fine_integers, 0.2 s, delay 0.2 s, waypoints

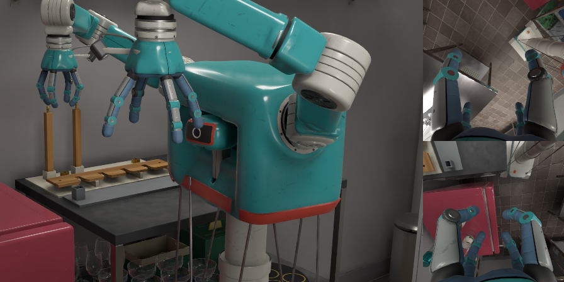R 342 -328 344, 0 1 -100, 66 75 1, 57, tips 0 -40 123, 30 0 123, 0 30 123, -30 0 123. L 437 398 436, 0 0 -100, 0 -100 0, 126, tips 0 73 123, 73 0 123, 0 -73 123, -73 0 123. Base. Camera 878 1317 656, -49 -84 -23, -87 50 3
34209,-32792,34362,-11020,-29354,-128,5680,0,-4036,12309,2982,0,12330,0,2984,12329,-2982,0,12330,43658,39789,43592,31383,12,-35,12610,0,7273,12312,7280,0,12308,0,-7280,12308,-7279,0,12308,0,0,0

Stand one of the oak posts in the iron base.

31323,-43523,32629,-16059,-26933,-21,3741,0,-2654,12164,1543,0,11926,0,1545,11925,-1543,0,11926,43663,39880,43544,31412,12,-17,12610,0,7273,12311,7281,0,12308,0,-7280,12308,-7280,0,12308,51,0,0
